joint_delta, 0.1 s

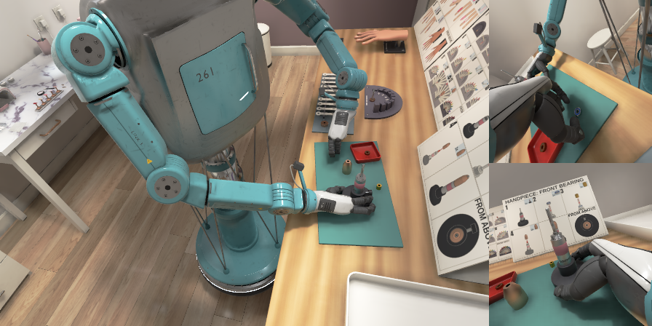R joints 25 4 -60 59 38 1 49, 439 126 21, 1 86 -51, 99 4 10, 67, tips 17 14 125, 22 91 128, 5 101 126. L joints -5 52 -26 108 69 -47 -50, 301 248 17, 0 0 -100, -39 92 0, 20, tips 16 -23 106, 17 -71 107, 6 -43 74. Torso joints 402. Base. Camera 663 -383 719, -56 42 -71, 70 70 -14

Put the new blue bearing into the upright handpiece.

R501500501501502492502485t503529493i496491500m502478500 L497497498496498505496498t501498500i500502500m500500500
